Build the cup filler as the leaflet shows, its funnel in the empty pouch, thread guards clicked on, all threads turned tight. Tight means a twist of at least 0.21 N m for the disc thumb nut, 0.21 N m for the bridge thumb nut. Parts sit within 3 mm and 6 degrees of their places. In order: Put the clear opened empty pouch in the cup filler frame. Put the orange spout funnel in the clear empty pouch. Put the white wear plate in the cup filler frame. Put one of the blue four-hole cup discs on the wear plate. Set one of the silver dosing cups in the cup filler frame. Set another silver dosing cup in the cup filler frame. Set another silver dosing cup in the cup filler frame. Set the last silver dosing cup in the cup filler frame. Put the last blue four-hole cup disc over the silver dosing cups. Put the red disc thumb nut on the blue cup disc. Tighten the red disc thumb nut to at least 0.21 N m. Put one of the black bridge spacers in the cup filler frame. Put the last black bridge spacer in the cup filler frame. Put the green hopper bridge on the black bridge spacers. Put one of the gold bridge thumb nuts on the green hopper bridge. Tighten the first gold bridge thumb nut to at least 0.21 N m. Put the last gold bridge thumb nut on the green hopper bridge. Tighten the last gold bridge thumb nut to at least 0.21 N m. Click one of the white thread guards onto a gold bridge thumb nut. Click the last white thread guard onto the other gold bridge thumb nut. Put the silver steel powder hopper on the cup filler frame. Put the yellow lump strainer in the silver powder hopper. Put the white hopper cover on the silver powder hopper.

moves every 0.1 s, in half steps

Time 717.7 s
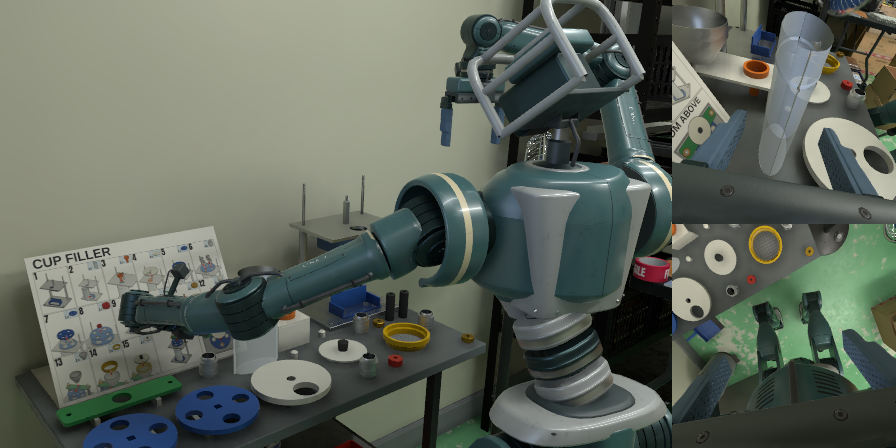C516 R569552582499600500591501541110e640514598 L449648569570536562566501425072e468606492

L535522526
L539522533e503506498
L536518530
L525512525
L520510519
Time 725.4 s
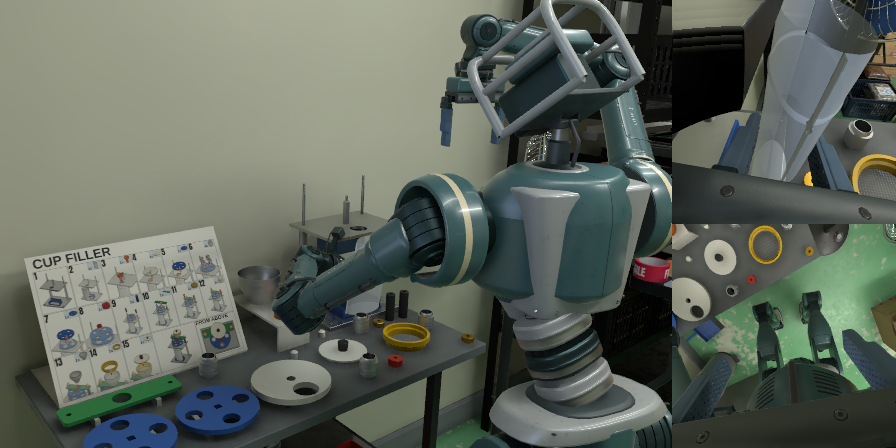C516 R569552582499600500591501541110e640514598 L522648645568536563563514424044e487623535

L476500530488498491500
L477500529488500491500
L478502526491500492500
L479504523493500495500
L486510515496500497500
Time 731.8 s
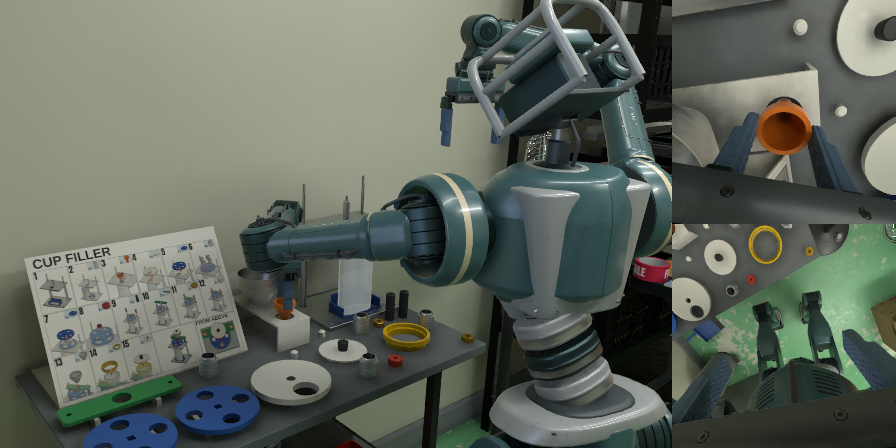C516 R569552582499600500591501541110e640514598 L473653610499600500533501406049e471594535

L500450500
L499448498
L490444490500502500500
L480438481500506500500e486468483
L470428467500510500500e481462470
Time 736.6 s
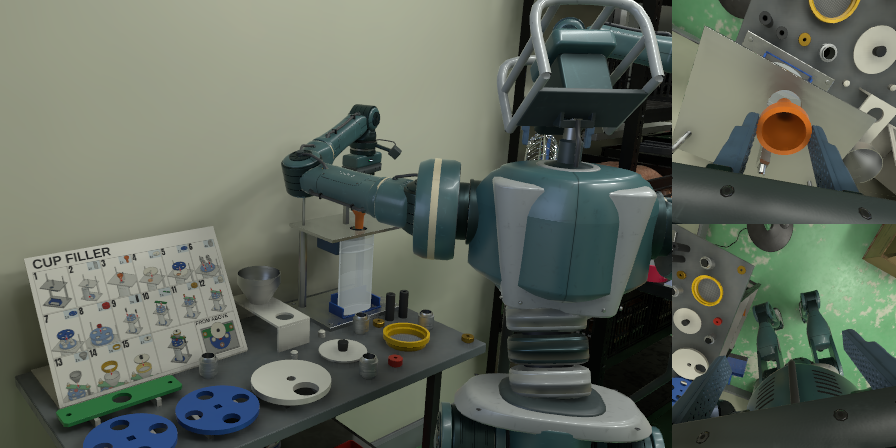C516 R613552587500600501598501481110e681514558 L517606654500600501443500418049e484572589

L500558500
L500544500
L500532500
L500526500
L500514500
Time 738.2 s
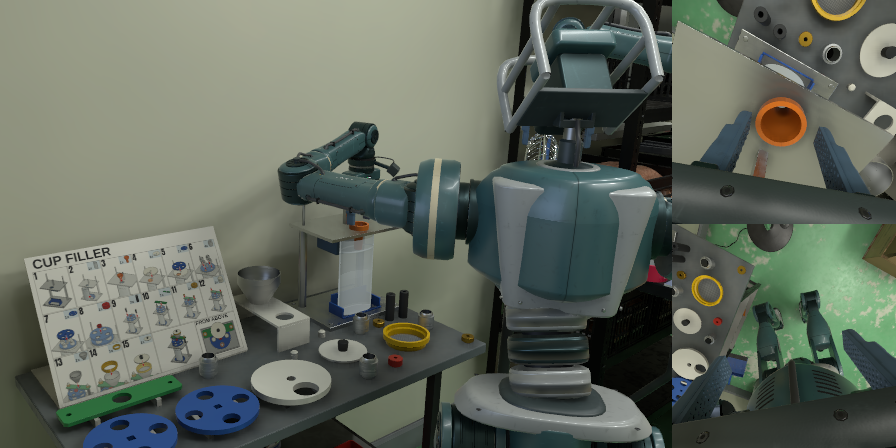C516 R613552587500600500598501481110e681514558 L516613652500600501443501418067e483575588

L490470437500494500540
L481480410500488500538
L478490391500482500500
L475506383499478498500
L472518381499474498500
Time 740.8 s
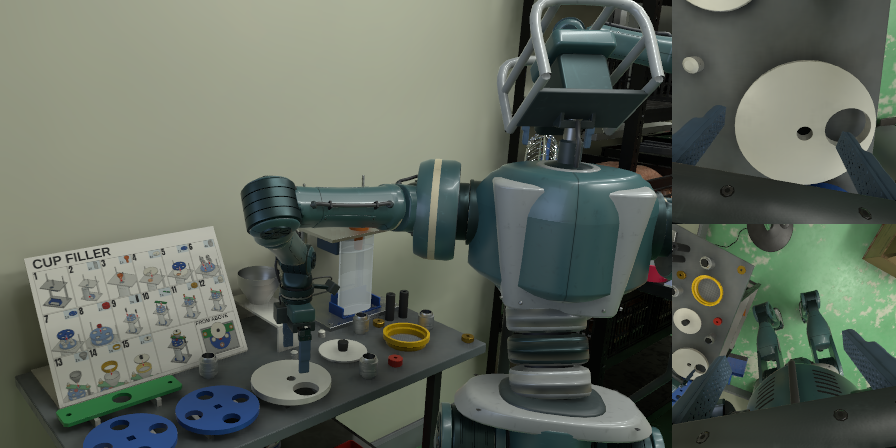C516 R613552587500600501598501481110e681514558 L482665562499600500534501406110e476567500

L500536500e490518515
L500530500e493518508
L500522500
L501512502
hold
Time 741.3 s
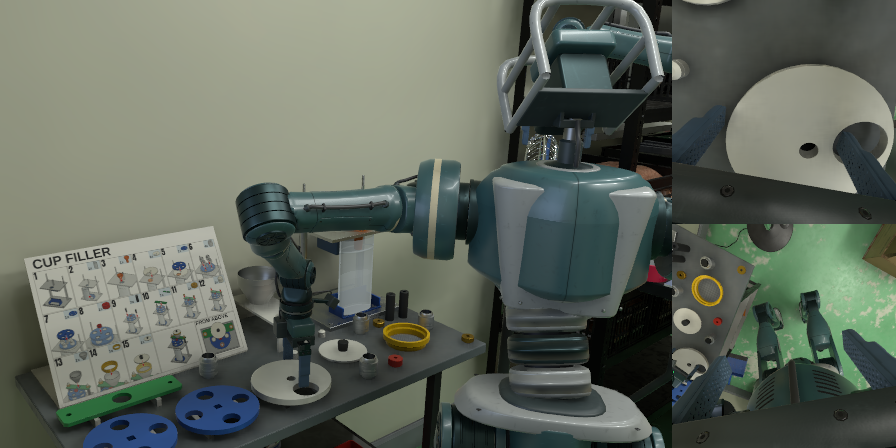C516 R613552587500600501598501481110e681514558 L482672562499600500534501406110e474571503

hold
L499498498500500500460
L499500498500500500460
L500500500500500500460
L500500500500500500490
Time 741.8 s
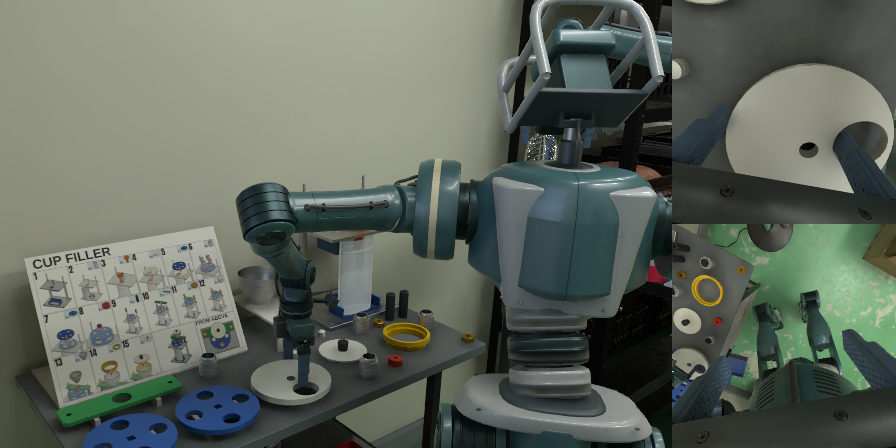C516 R613552587500600501598501481110e681514558 L482672561499600500534500406103e474571503

L500500500500500500490
L500500500500500500490
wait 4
L502482503
L508462509
L527450524
L545446543e490506519
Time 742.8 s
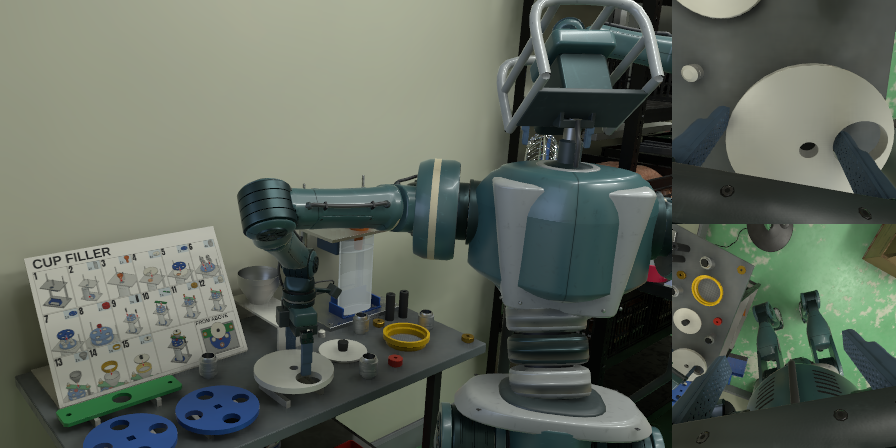C516 R613552586500600501598501481110e681514558 L484665564499600500534501406103e474568502

L562442566e477516541
L571438577e469522568
L571434582e468524587
L568430584e471522595
L564428581e477522605
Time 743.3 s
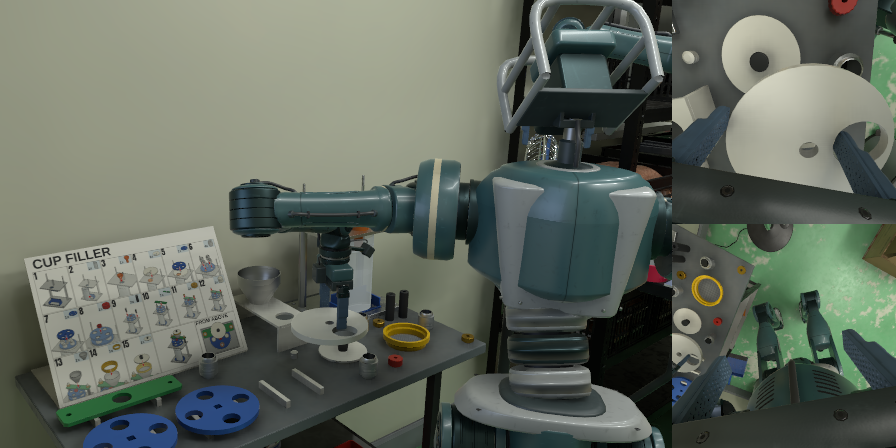C516 R613552587500600501598501481110e681514558 L503648585499600500534501406103e467574521

L561422585
L554420584
L550420584
L545418585
L542416587
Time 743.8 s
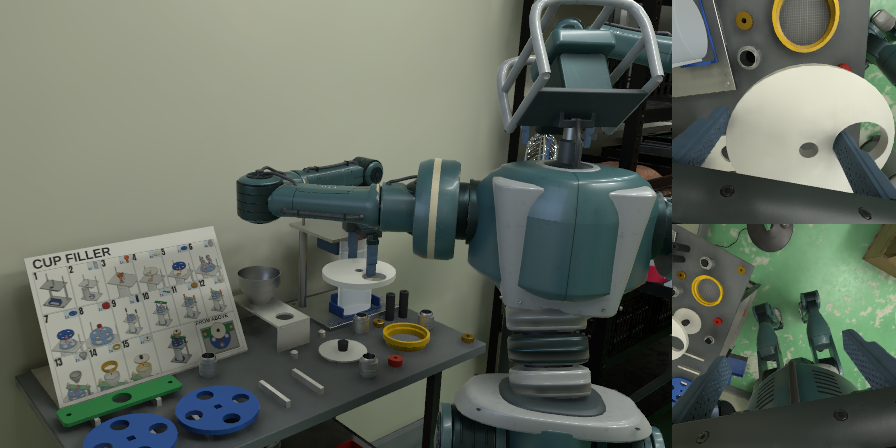C516 R613552587500600501598500481110e681514558 L518625608500600500534500406103e467575553

L536416588
L530414591
L521416594e543468588
L514416598
L501422600
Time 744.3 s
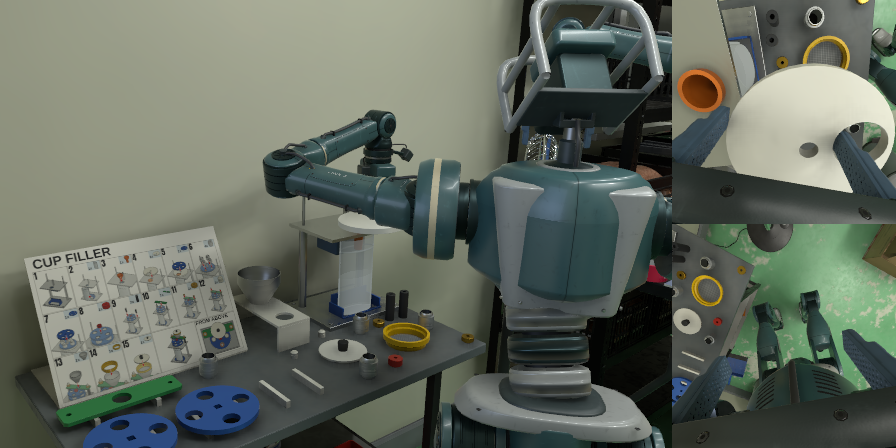C516 R613552587500600501598500481110e681514558 L525602633501600500534500406103e477568579

L490434604
L473450611
L458468613
L448494603
L443516587
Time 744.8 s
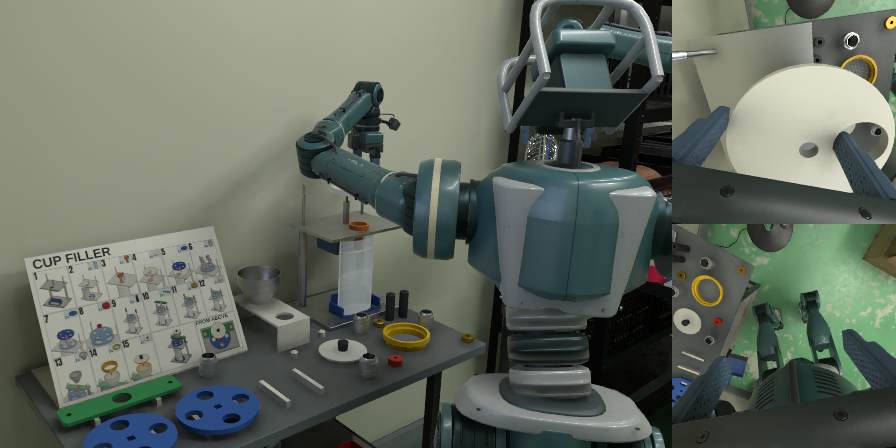C516 R613552587500600501598501481110e681514558 L518591662501600500534499406103e493562596

L450524562
L466520537
L480512518
L491504508
hold
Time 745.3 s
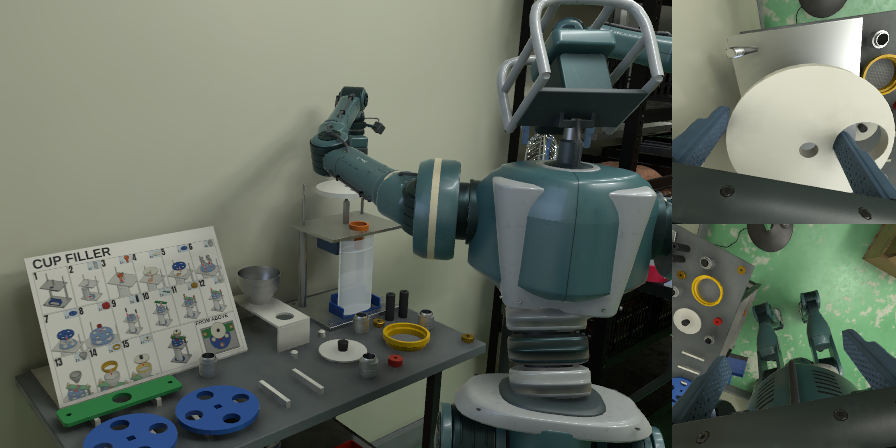C516 R613552587500600501598501481110e681514558 L510595672501600500534500406103e499562601

hold
L499500498
hold
hold
L499504498498500505500
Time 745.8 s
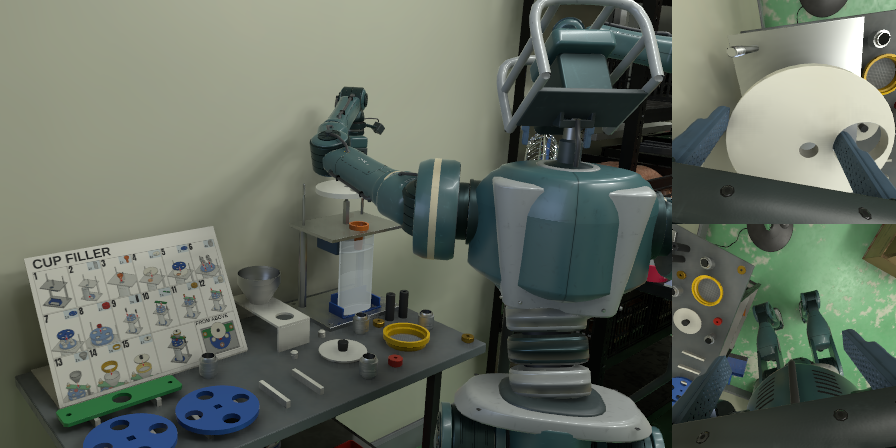C516 R613552587500600500598501481110e681514558 L510595672500600500534500406103e498562601

L497510499497498511500
L500518500e502500499
L500528500e496506500
L499544498e488516495
L500558500
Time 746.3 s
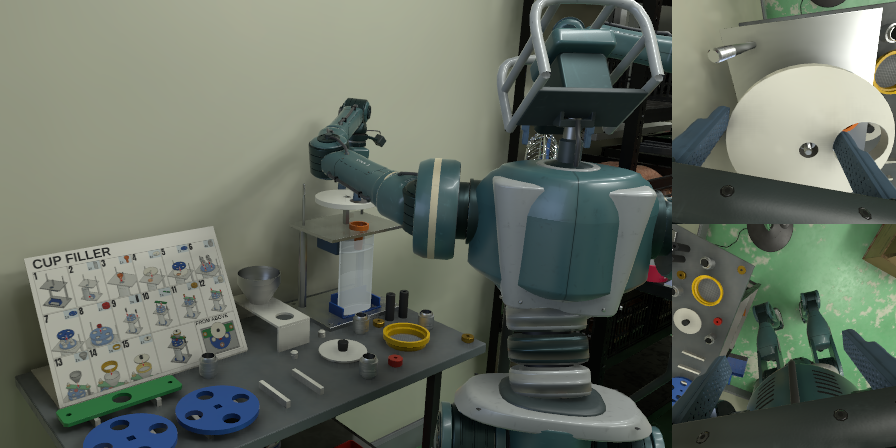C516 R613552587500600501598501481110e681514558 L510604672496600499535501406103e498564600

L500560500
L500554500
L499542498
L499528498
L500512500
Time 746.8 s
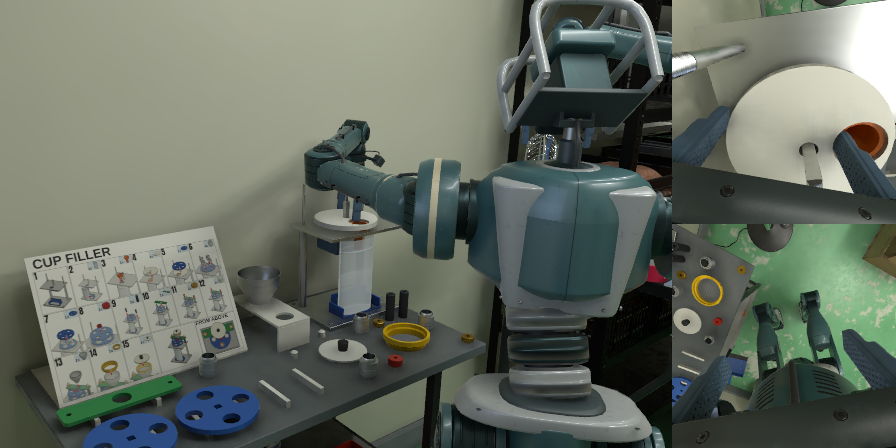C516 R613552587500600501598501481110e681514558 L510616672496600499535501406103e495570599

hold
hold
L500500500500500500510
hold
hold
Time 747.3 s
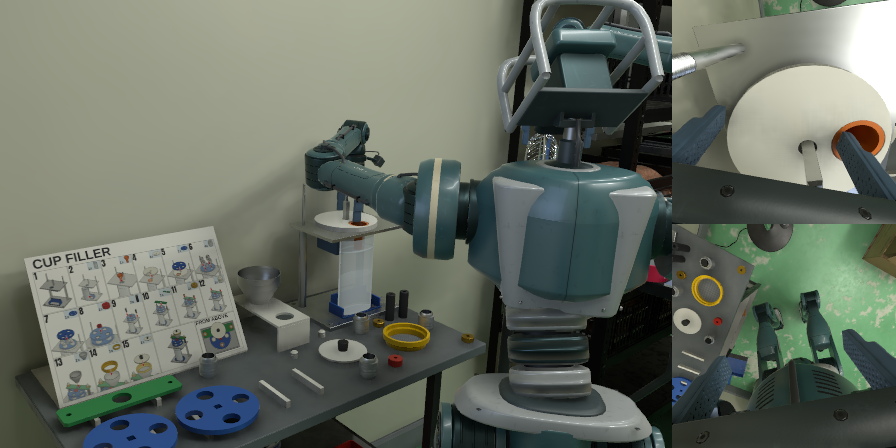C516 R613552587500600501598501481110e681514558 L510616672496600499535500406110e495570600

hold
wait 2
L498482497
L495462487500498500480
L487448464502494499500
L475450439502492499500
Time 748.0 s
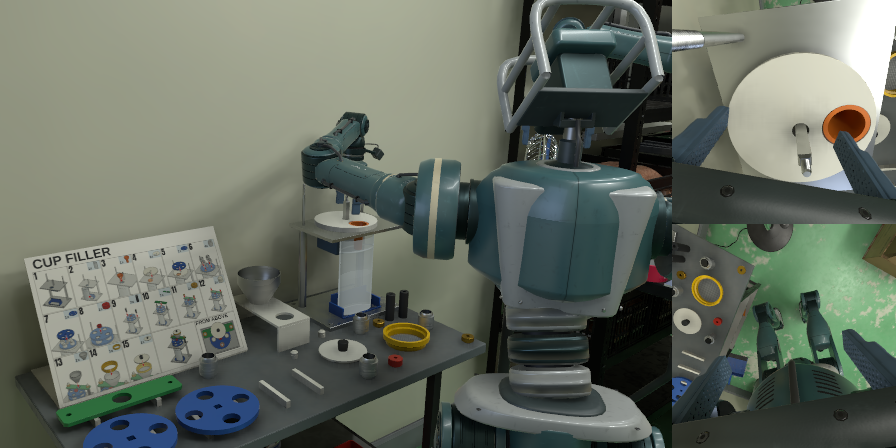C516 R613552587499600500598501481110e681514558 L508609668496600499537501407099e492568597

L460468412499490498500
L454492398499490498500e426506413
L446512392499492498500e427510399
L445522393499492498500
L442532397499492498500
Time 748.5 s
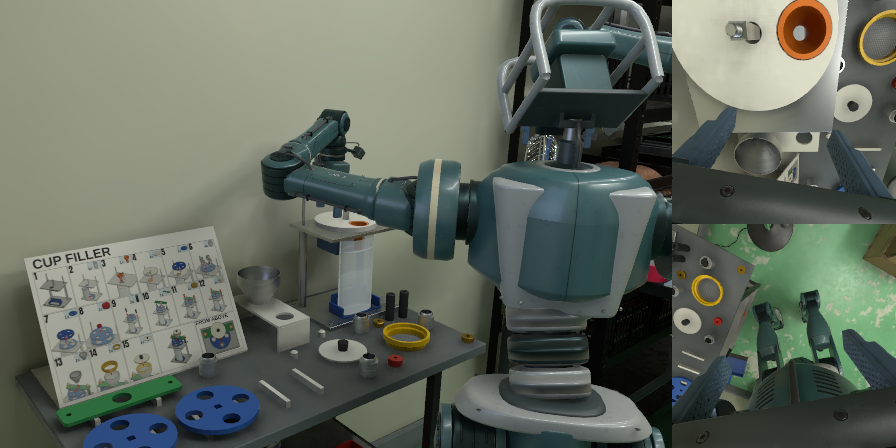C516 R613552587499600500598501481110e681514558 L497606645497600500544501410090e473571573

L438538402499492498500
L434542404499492498500
L434544407499492498500
L432546412499492498500
L431548415497494499500
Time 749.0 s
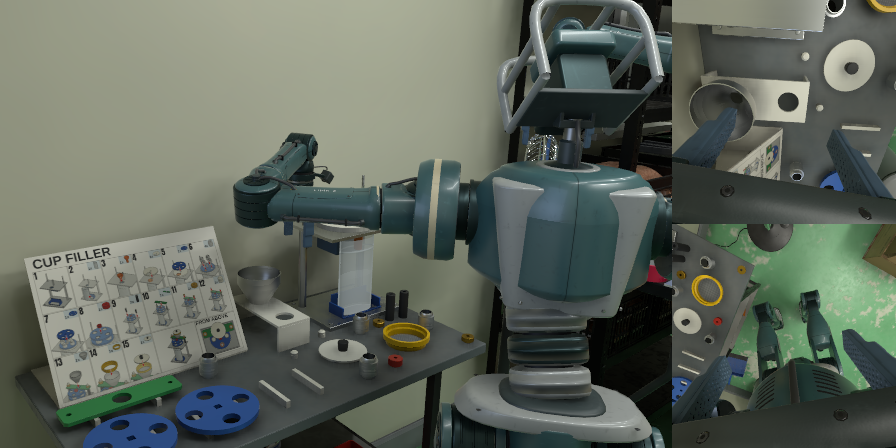C516 R613552587499600500598501481110e681514558 L477618616498600500551501414090e465577543

L429550414499494498500
L428550417500494500500e509514410
L428552417500494500500e514516412
L430552420500494500500e518510421
L426552418500494500500e521506426
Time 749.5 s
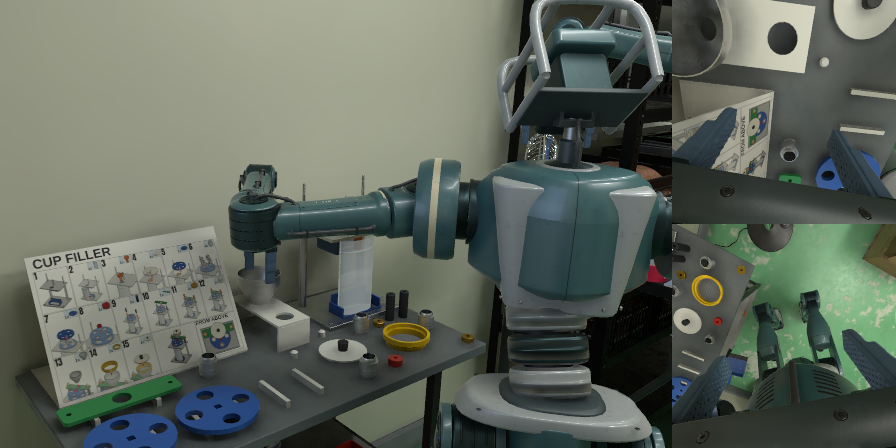C516 R613552587500600501598501481110e681514558 L457633593499600500556501417090e468580518

L427550419500494500500e520506438
L428550417e521508447
L430550413500496500500e523510448
L434548411500496500500e523510455
L436544407500496500500e521510460
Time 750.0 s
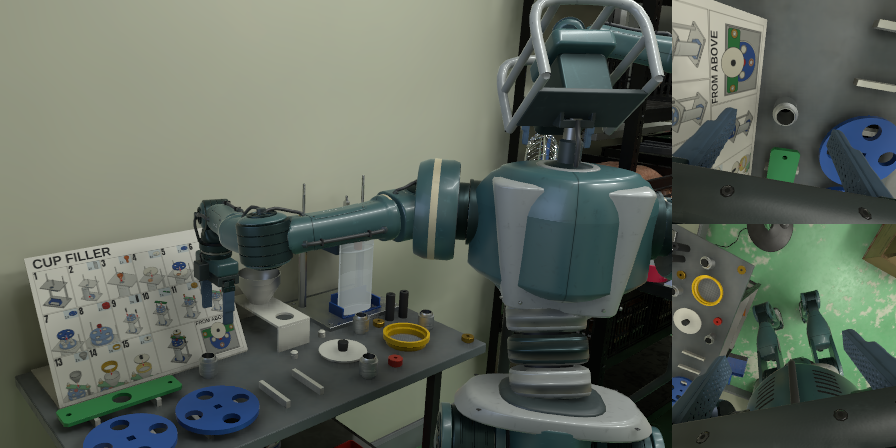C516 R613552586500600501598501481110e681514558 L438646569499600500559500420090e474582503

L439542404500496500500e522510462
L444538401500496500500e523512464
L449534398500496500500e523508467
L454530393500496500500e524510468
L460526387498496501500e523512471
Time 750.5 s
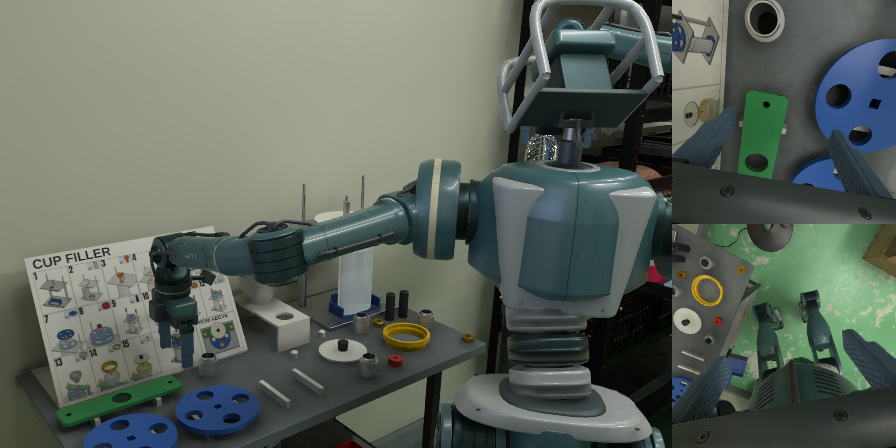C516 R613552587499600500598501481110e681514558 L423657541500600500562500422090e480585494

L465522389
L472520385
L477516382500498500500
L482510391
L487508404500498500500e513486486
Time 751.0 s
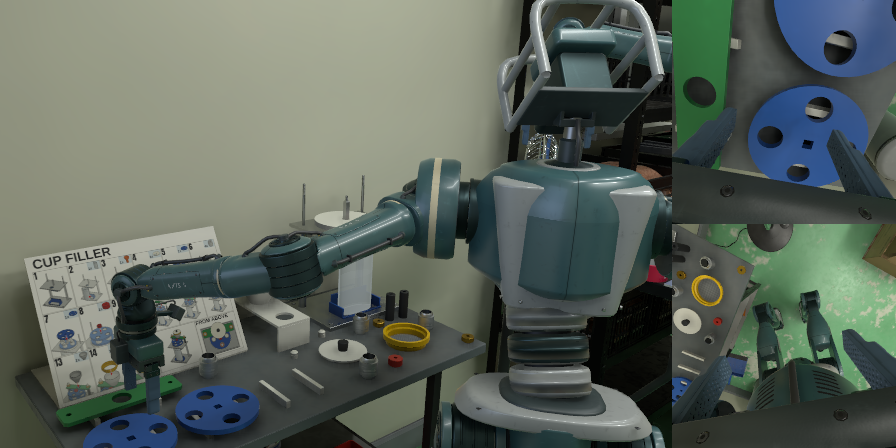C516 R613552587500600501598501481110e681514558 L416661509500600500564500423090e486587487

L492506429e505476493
L496502452e500484496
L499500478e499492498
hold
hold
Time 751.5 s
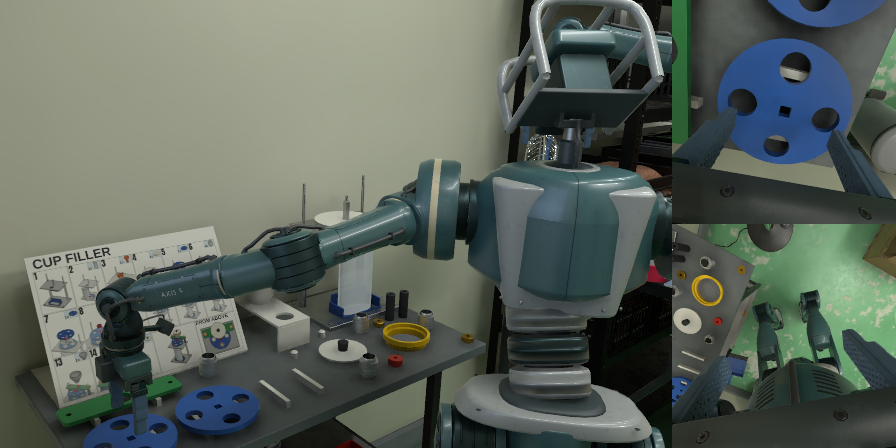C516 R613552587500600501598501481110e681514558 L415662498500600500564500423090e486584486

hold
L501514502
L501528502
L501536502
L500536500
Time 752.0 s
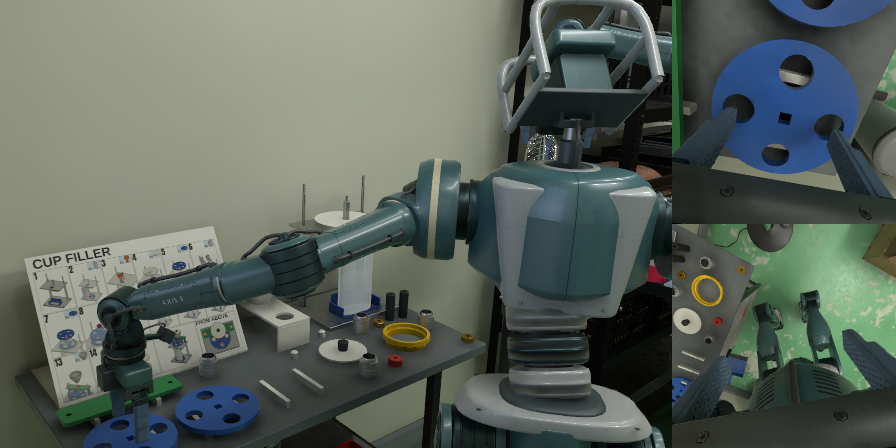C516 R613552587500600501598501481110e681514558 L415667498500600500564500423090e486587487

L500530500
L498522501
L500512500
L500504500
hold
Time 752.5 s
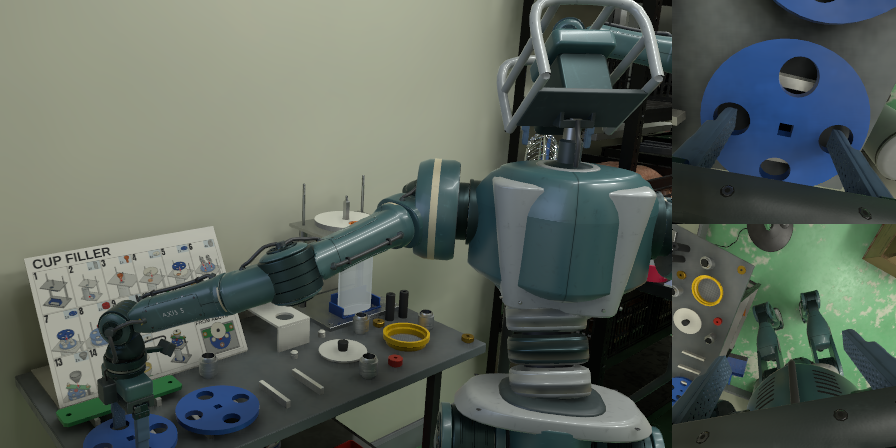C516 R613552587500600501598501481110e681514558 L415672498500600500564500423090e485590489

L500500500498500501460
L500500500498500501460
L500500500500500500460
L500500500500500500460
L500500500501500502490
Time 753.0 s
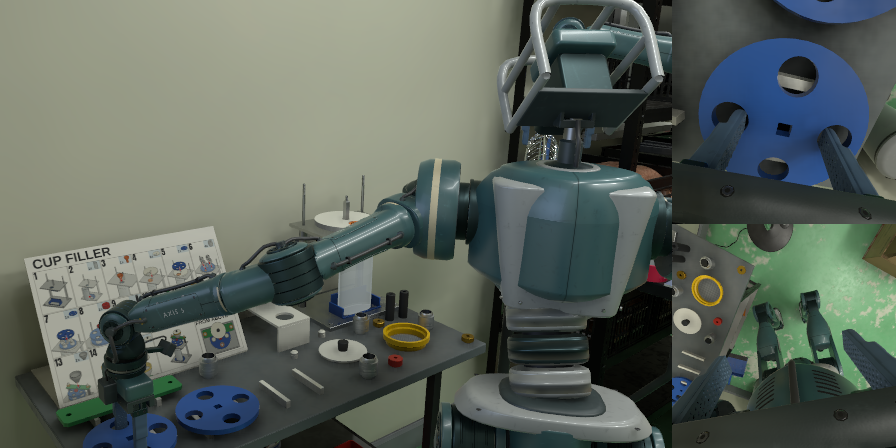C516 R613552587500600501598501481110e681514558 L415672498499600499564500423072e485590489

L500500500501500502490
L500500500500500500490
hold
hold
hold
hold
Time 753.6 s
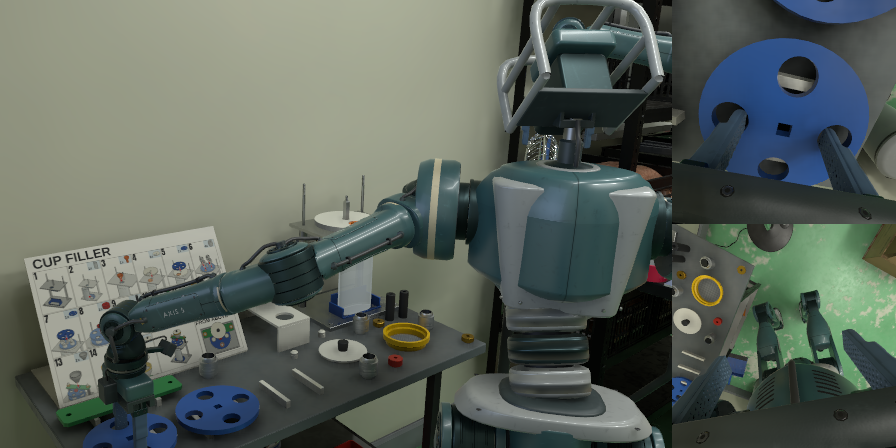C516 R613552587500600501598501481110e681514558 L415672498499600499564500423072e485590489

L499480503
L498460505
L490438515
L481422531
L473410554
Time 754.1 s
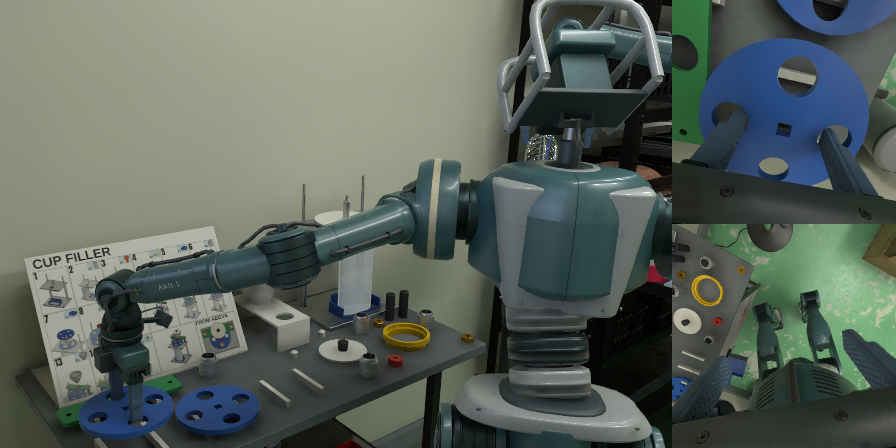C516 R613552587500600501598500481110e681514558 L412657503499600499564500423072e484583488

L470402570
L475404578
L481406584
L490406588
L500410590e483448535
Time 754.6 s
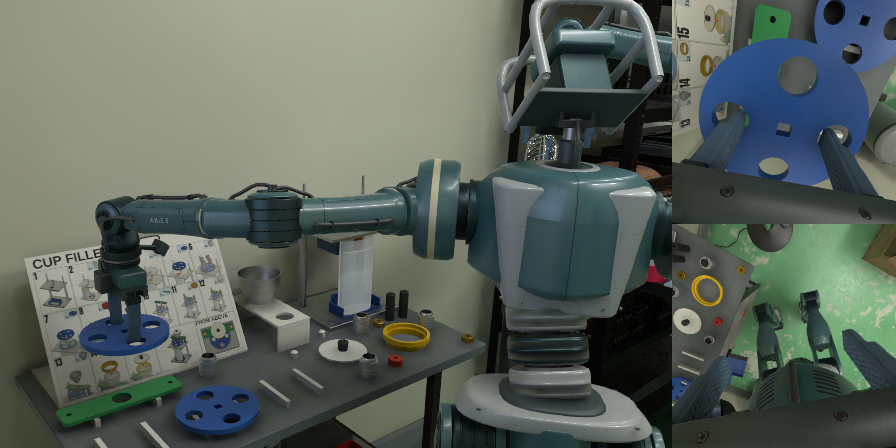C516 R613552587500600501598500481110e681514558 L407631526499600499564500423072e478571497

L511412593e488448532
L521414594e491462528
L531418592e493466525
L540422592e494464526
L551426591
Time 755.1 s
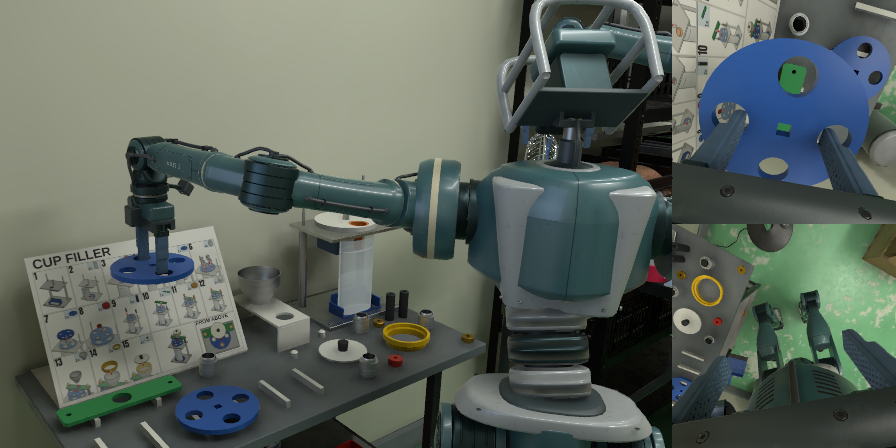C516 R613552587500600501598500481110e681514558 L415609552499600500564500423072e475559505

L560430590
L569436590
L574442587
L578448585
L584452584
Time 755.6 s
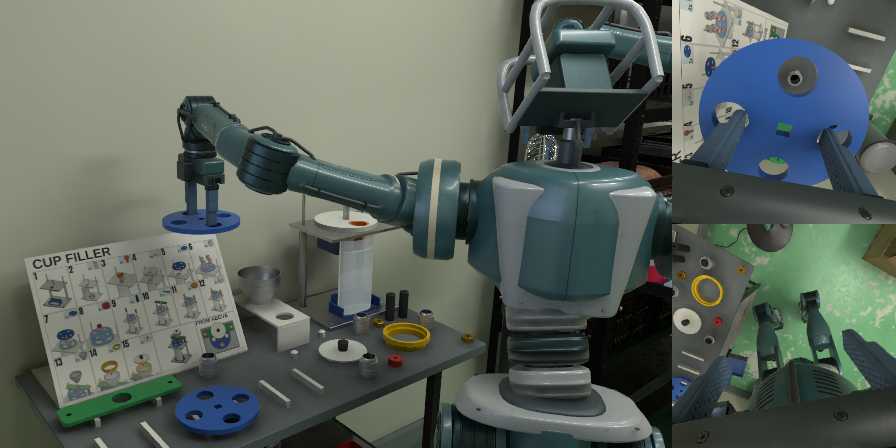C516 R613552587500600501598500481110e681514558 L435593576499600500564500423072e474552512

L587458582
L591464580e500464541
L595468582e503460546
L596472581e496478555
L595478579e491492562
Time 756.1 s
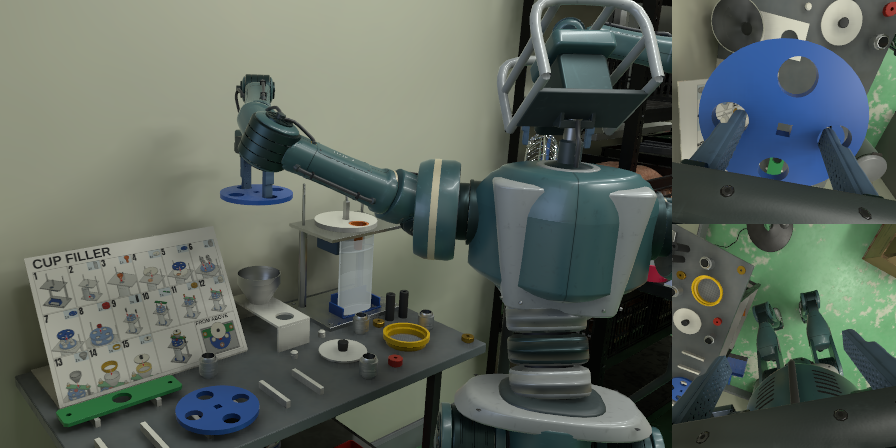C516 R613552587500600501598500481110e681514558 L461584598499600500564500423072e473545524

L596482581e502474568
L597488583e508468576
L596492586e511474581
L594500589e518474589
L590506591e530464591
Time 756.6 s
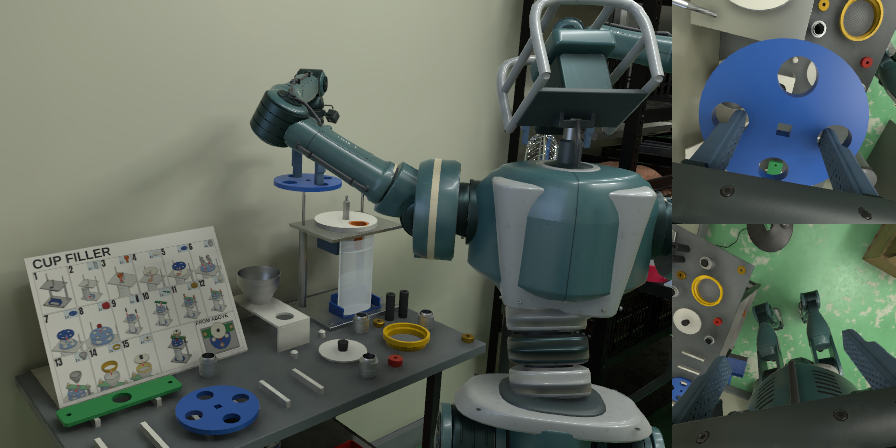C516 R613552587500600501598500481110e681514558 L487582622499600499564500423072e475538546

L584510595e540464592
L578516601e550468598
L568528609
L557536610
L539540606
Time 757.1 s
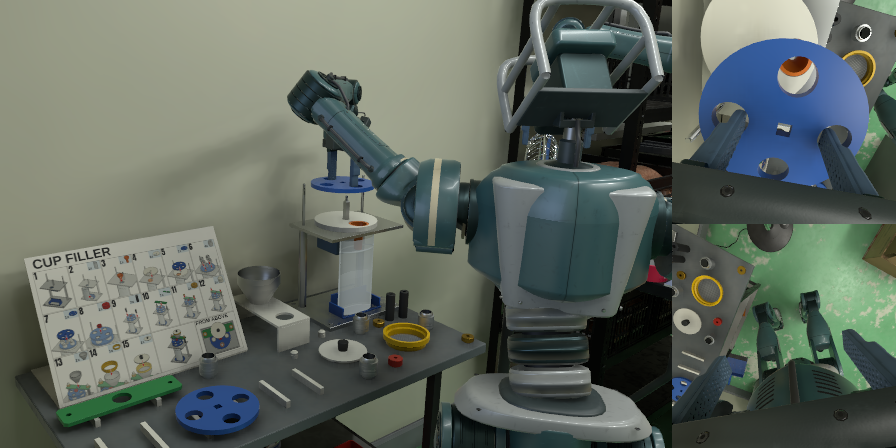C516 R613552587500600501598500481110e681514558 L507589649500600499564499423072e490531573

L523538597
L510530575e536530567
L503520551
L497508527
hold
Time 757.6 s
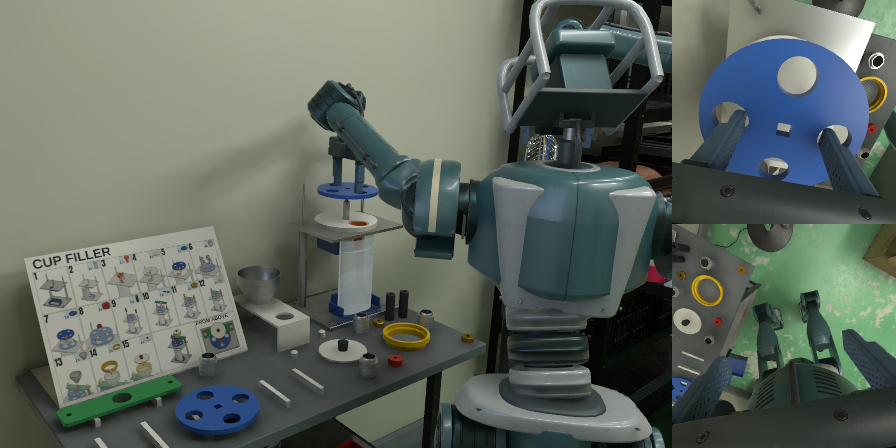C516 R613552587500600501598501481110e681514558 L509596664500600500564500423072e499536589

L499496503
hold
hold
hold
L498508501
L498518501498498501500
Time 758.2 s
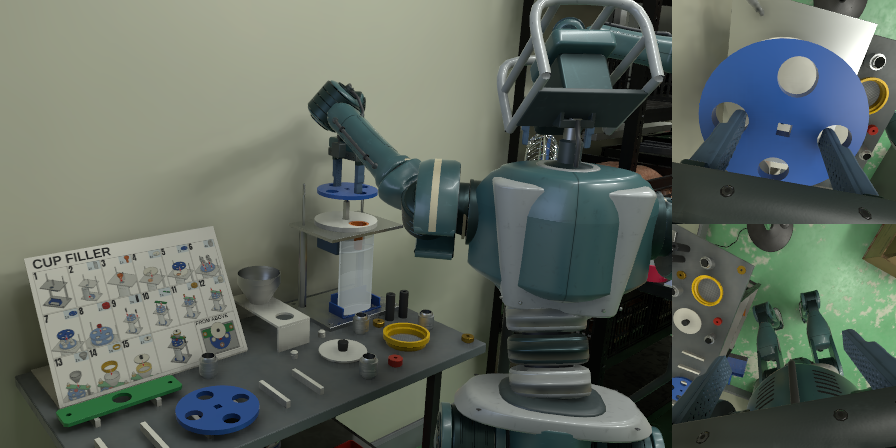C516 R613552587500600501598501481110e681514558 L509597664500600500564500423072e499536589

L498524501
L500524500
L500522500
L500518500
L500512500
